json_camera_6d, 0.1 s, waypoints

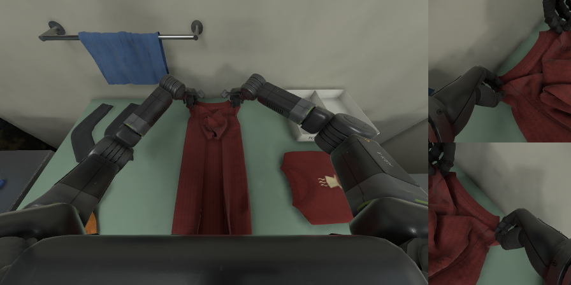R 104 -187 736, 0 50 86, -23 -84 49, 0, tips 17 46 121, 21 58 125, 4 56 125, -13 52 122, -28 53 109. L -112 -187 737, 0 50 86, -24 84 -49, 0, tips 19 -44 122, 24 -58 126, 4 -57 125, -13 -50 122, -28 -52 109. Base. Head 0 54. Camera 576, 0 -55 -84
{"right": {"position": [0.104, -0.187, 0.736], "rotation": [-0.973, 0.199, -0.113, -0.229, -0.840, 0.491], "gripper": 0.000, "thumb": [0.017, 0.046, 0.121], "index": [0.021, 0.058, 0.125], "middle": [0.004, 0.056, 0.125], "ring": [-0.013, 0.052, 0.122], "little": [-0.028, 0.053, 0.109]}, "left": {"position": [-0.112, -0.187, 0.737], "rotation": [0.970, 0.210, -0.121, -0.242, 0.838, -0.489], "gripper": 0.000, "thumb": [0.019, -0.044, 0.122], "index": [0.024, -0.058, 0.126], "middle": [0.004, -0.057, 0.125], "ring": [-0.013, -0.050, 0.122], "little": [-0.028, -0.052, 0.109]}, "base": [0.000, 0.000, 0.000], "head": [0.000, 0.949]}

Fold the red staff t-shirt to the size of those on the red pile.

{"right": {"position": [0.105, -0.179, 0.700], "rotation": [-0.974, 0.198, -0.113, -0.228, -0.839, 0.494], "gripper": 0.000, "thumb": [0.018, 0.065, 0.112], "index": [0.020, 0.041, 0.118], "middle": [0.004, 0.049, 0.122], "ring": [-0.013, 0.052, 0.122], "little": [-0.028, 0.053, 0.109]}, "left": {"position": [-0.112, -0.180, 0.700], "rotation": [0.970, 0.211, -0.121, -0.243, 0.834, -0.495], "gripper": 0.000, "thumb": [0.019, -0.065, 0.111], "index": [0.020, -0.040, 0.119], "middle": [0.004, -0.048, 0.121], "ring": [-0.013, -0.050, 0.122], "little": [-0.028, -0.053, 0.109]}, "base": [0.000, 0.000, 0.000], "head": [0.006, 0.949]}
